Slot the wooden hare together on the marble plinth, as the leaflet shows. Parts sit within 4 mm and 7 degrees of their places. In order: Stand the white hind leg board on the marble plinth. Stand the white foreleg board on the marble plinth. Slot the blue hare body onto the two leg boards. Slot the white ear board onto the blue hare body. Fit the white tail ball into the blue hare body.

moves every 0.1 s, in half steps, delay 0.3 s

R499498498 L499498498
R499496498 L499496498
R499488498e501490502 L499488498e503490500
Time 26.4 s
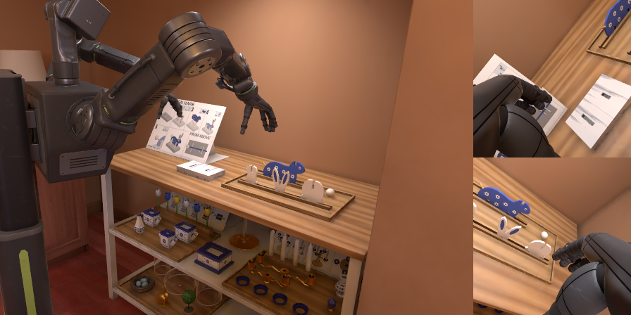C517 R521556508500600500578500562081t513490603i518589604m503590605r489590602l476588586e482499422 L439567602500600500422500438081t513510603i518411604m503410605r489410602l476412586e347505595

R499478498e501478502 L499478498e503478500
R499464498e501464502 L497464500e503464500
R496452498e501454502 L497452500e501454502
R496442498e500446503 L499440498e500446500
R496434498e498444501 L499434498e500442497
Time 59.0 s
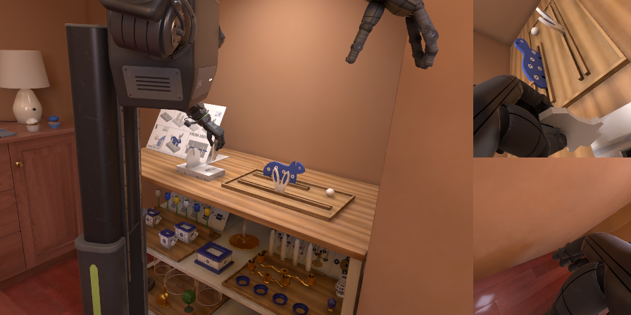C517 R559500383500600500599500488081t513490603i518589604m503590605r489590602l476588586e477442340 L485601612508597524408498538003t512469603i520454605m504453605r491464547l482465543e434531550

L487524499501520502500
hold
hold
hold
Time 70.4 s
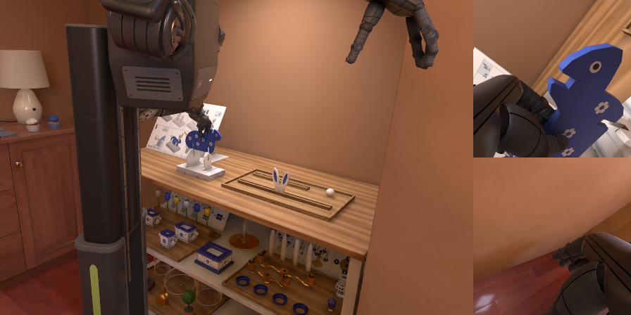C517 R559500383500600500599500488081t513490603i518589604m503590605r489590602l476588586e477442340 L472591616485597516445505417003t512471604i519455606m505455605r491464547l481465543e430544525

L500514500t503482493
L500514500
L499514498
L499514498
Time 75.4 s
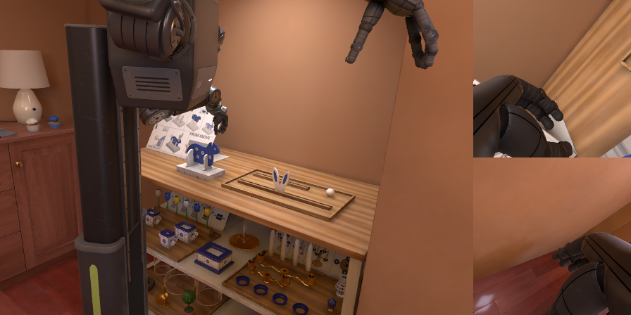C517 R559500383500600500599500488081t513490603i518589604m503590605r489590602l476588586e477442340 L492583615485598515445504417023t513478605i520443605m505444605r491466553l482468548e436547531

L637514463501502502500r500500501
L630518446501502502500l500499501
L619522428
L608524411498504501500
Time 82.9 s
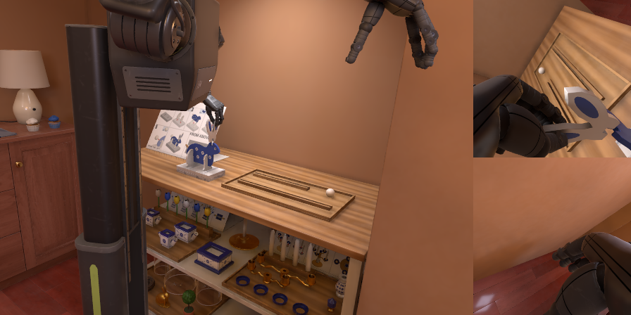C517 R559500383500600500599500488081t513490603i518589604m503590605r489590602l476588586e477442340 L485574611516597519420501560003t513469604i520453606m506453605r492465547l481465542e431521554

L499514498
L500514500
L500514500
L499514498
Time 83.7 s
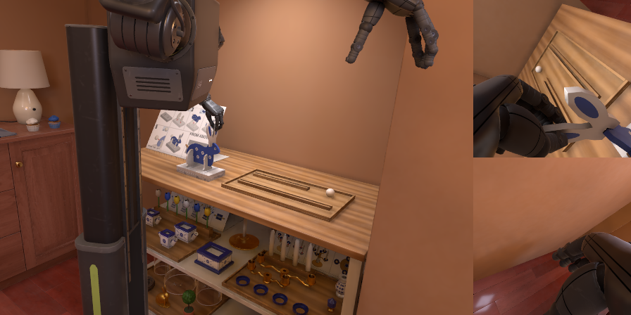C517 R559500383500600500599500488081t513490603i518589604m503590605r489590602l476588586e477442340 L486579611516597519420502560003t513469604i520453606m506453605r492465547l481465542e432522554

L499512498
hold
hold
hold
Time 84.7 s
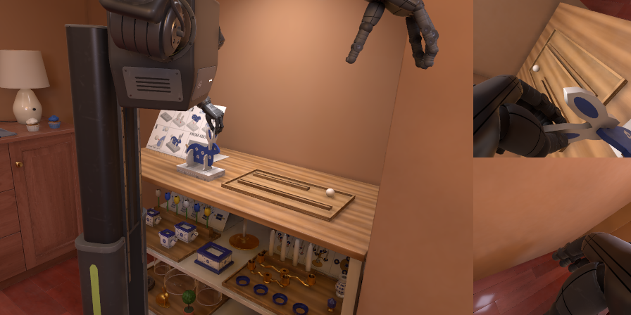C517 R559500383500600500599500488081t513490603i518589604m503590605r489590602l476588586e477442340 L485582611516597519420502560004t513470605i520453606m506453605r492465547l481465542e433524554

L493428483t500507500i500492500m500493500r500501502l500500501
L500414477502498499500t500512500i500488500m500488500r500501505l501502504
L537432471506490498500t500516500i500484500m500484500r500501504l500501503
L582464466507484496500t500513500i500488500l501501505
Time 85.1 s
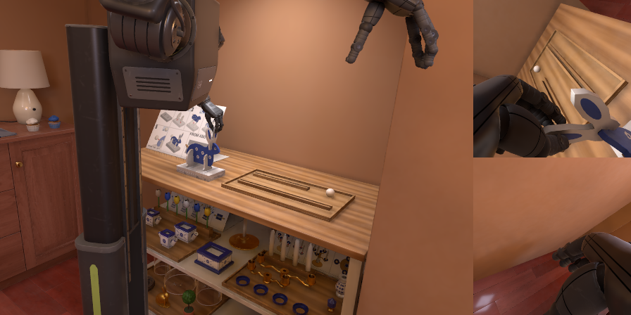C517 R560500383500600500599500488081t513490603i518589604m503590605r489590602l476588586e477442340 L485579611516597519420501560009t512471605i520450606m506450605r492465547l481465542e431523553

L617498464509480495500m499493500r500500502e516542489
L631516464511478495500l500501503e537570489
L636526465511476495500r500500502e547580489
L637530463512476492500r500500502l500500501e557584488
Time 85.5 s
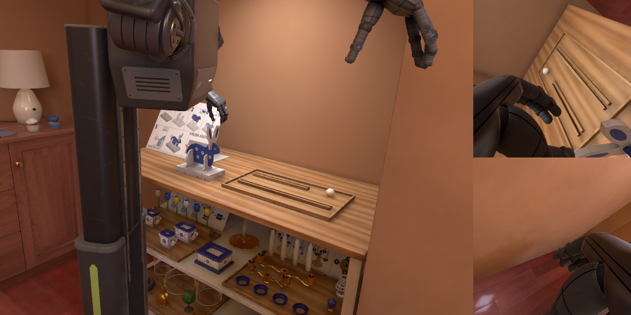C517 R559500383500600500599500488081t513490603i518589604m503590605r489590602l476588586e477442340 L489568607515596522417500556040t512487605i520434606m506434605r492466551l482466546e427519550

L634534459512476492500e563584486
L633536456513476494500r500500502e566574489
L632538452513476494500e566566491
L631538450513476494500e566552500
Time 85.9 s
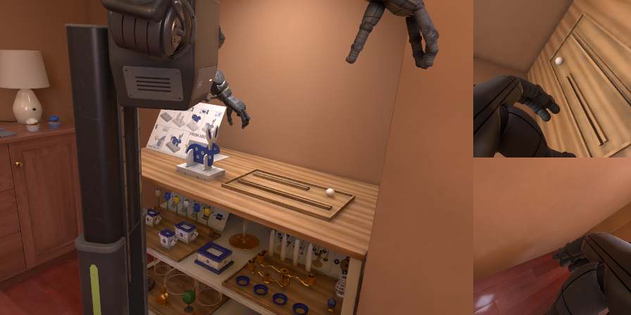C517 R560500383500600500599500488081t513490603i518589604m503590605r489590602l476588586e477442340 L511572601514595530411499545046t512490605i520432606m505432605r492466553l482467549e433531549

L628540446513478494500e572552496
L626542445513478494500
L623544442512478492500
L622546438512476492500
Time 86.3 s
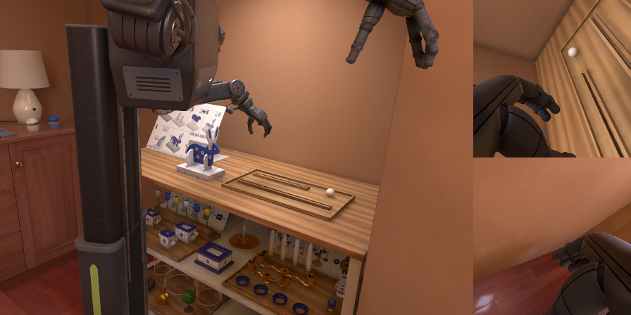C517 R560500383500600500599500488081t513490603i518589604m503590605r489590602l476588586e477442340 L532579594511592538405498532046t512490605i520432606m505432605r492466555l482467550e444542548

L620546434513476494500
L619548430513476494500
L617550429511478495500
L616552427511478495500
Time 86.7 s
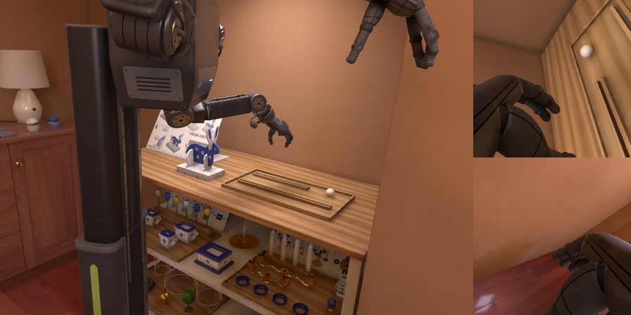C517 R560500383500600500599500488081t513490603i518589604m503590605r489590602l476588586e477442340 L552586585508589545402499519046t512490605i520432606m505432605r492466555l482467550e458552544

L614554426513478496500
L611556422513478496500e612522418
L609558423513478496500e606506442
L605562424513478494500e605492466
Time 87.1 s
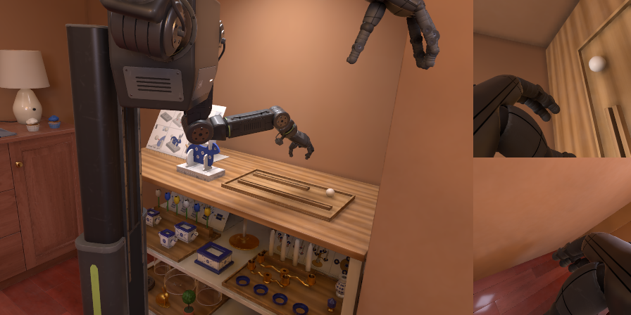C517 R560500383500600500599500488081t513490603i518589604m503590605r489590602l476588586e477442340 L571595574504586551400501505046t512490605i520432606m505432605r492466555l482467550e476562532

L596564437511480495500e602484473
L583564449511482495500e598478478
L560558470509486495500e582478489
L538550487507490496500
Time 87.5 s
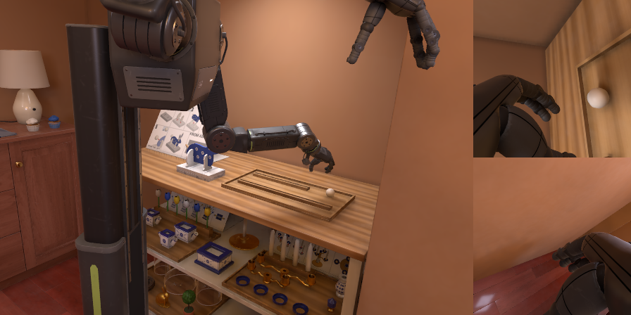C517 R560500383500600500599500488081t513490603i518589604m503590605r489590602l476588586e477442340 L589605562497582557400503491046t512490605i520432606m505432605r492466555l482467550e494564521

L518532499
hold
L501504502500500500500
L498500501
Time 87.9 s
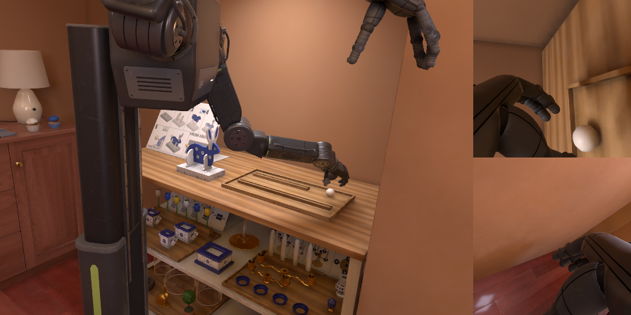C517 R560500383500600500599500488081t513490603i518589604m503590605r489590602l476588586e477442340 L601615556494579561402506482046t512490605i520432606m505432605r492466555l482467550e508561518

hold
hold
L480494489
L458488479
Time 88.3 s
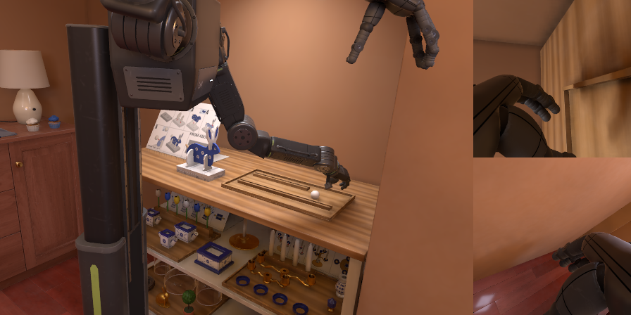C517 R560500383500600500599500488081t513490603i518589604m503590605r489590602l476588586e477442340 L602617556494578562402507481046t512490605i520432606m505432605r492466555l482467550e510560518

L434486467e427524506
L421488463e416522512
L428500473
L444512485
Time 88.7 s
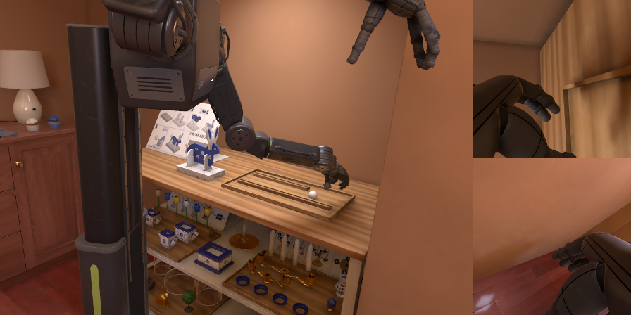C517 R560500383500600500599500488081t513490603i518589604m503590605r489590602l476588586e477442340 L599616555494578562402507482046t512490605i520432606m505432605r492466555l482467550e507562518

L466514497
hold
hold
hold
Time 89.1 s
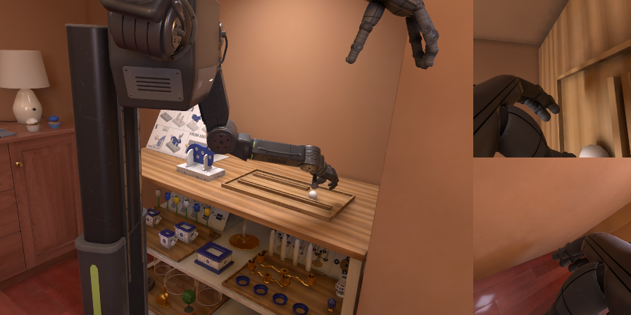C517 R559500383500600500599500488081t513490603i518589604m503590605r489590602l476588586e477442340 L588616550494578562402507482046t512490605i520432606m505432605r492466555l482467550e495565519

hold
L488494493
L482492488498498499500
L478496490
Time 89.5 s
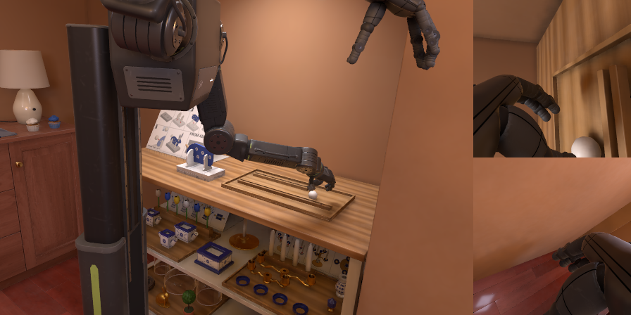C517 R560500383500600500599500488081t513490603i518589604m503590605r489590602l476588586e477442340 L586617550494578562402507481046t512490605i520432606m505432605r492466555l482467550e493565519

L482500495
L487502498
hold
hold
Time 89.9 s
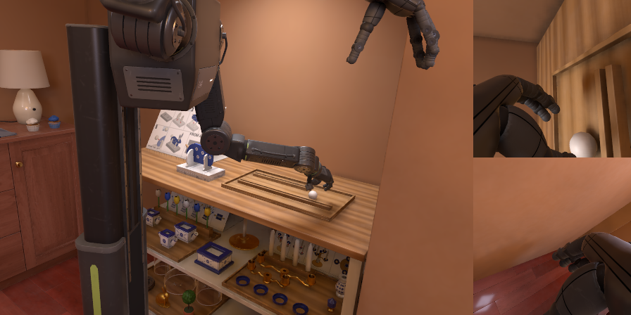C517 R560500383500600500599500488081t513490603i518589604m503590605r489590602l476588586e477442340 L584616549494579561402507481046t512490605i520432606m505432605r492466555l482467550e491565519

L498500501
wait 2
L499512511
L498524521
L497536532
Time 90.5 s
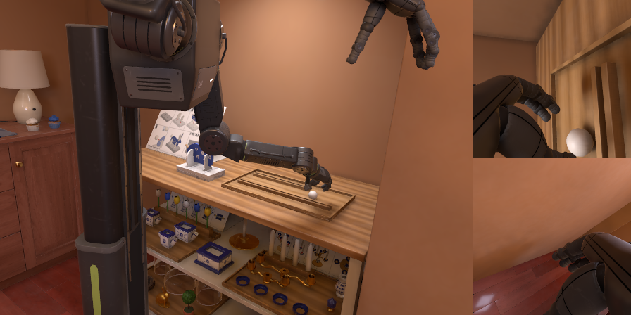C517 R560500383500600500599500488081t513490603i518589604m503590605r489590602l476588586e477442340 L583617549493579561402507481046t512490605i520432606m505432605r492466555l482467550e489566519

L494544537502502499500t500497500i499503500m500503500
L495542533t500492500i499508500m500509500
L495534526t500488500i500511500m500511500
L497520518500500500500t500496499i500503499m500502499
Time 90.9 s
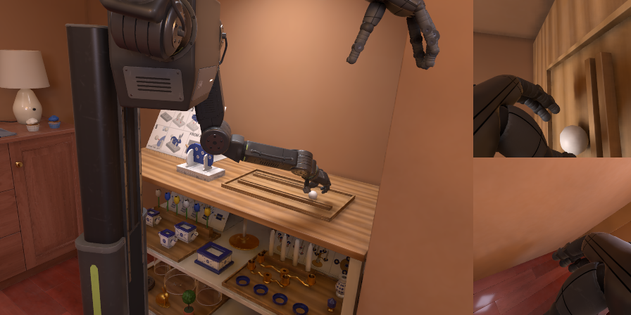C517 R560500383500600500599500488081t513490603i518589604m503590605r489590602l476588586e477442340 L583621552493579561402507480046t512490605i520432606m505432605r492466555l482467550e490565519

Lt500499500i500503500m500502500
Lt501497499i500503499m500503499
Lt501491498i500506499m500506499r500500499l500500499
Lt501486497i499507498m500507498r500500497l500500498
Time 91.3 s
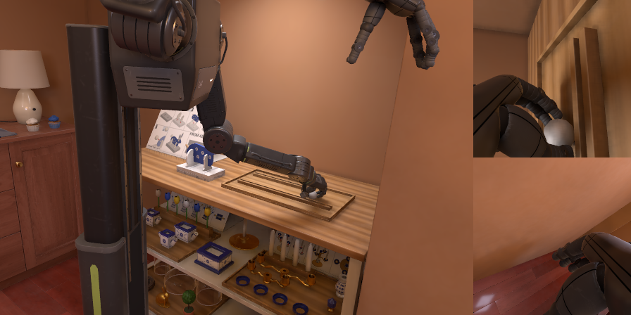C517 R560500383500600500599500488081t513490603i518589604m503590605r489590602l476588586e477442340 L582626556494578562402507481030t512482605i520440605m505439605r492466555l482467550e492565521

Lt501488498i499506499l501500498
Lt500491498i499504499m500505498r500500498l501499498
Lr500500498l501499498
L498488501r500500498l500500498
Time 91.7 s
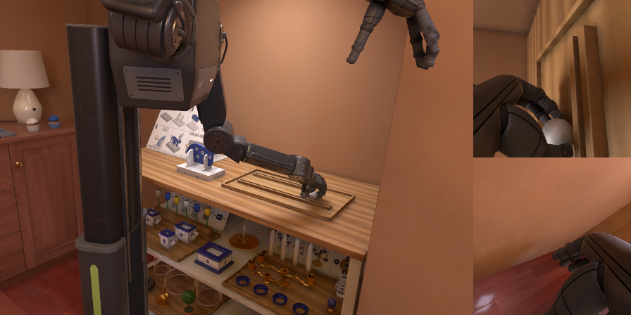C517 R560500383500600500599500488081t513490603i518589604m503590605r489590602l476588586e477442340 L582626556494578562402507481026t513480604i520443605m505441605r492466553l482467548e493565521

L498468501m500505499r500500498l500500498
L489446513498496499500
L477434536491492496500r500500498l500500498
L458434562486486496500
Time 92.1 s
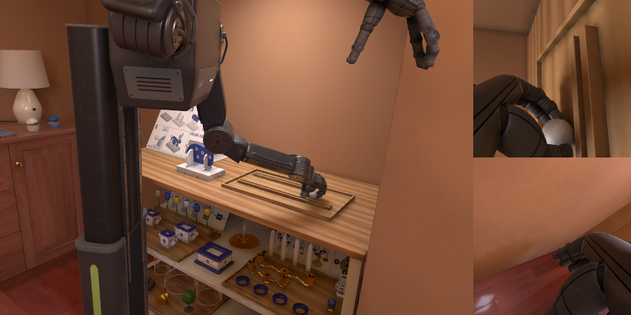C517 R560500383500600500599500488081t513490603i518589604m503590605r489590602l476588586e477442340 L582626556494578562402507481026t513481604i520443605m505441605r492466551l482466546e492565521

L442442587482480495500t501489498i500505499m500506498r500499498l500499498
L432452603479476493500t501488497i500506499m500507498
L426462611479474492500t501487497
L420466613479474492500i499506499r499499499
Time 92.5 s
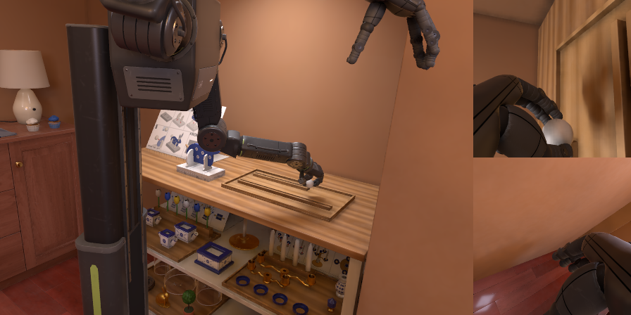C517 R560500383500600500599500488081t513490603i518589604m503590605r489590602l476588586e477442340 L578616563492582557403507476026t512481604i520443605m505441605r492466549l482466544e487564525

L418468611479476492500e446470559
L413470610479476492500e446466557
L410472607479476492500e447464553
L405472604479474492500e447464548
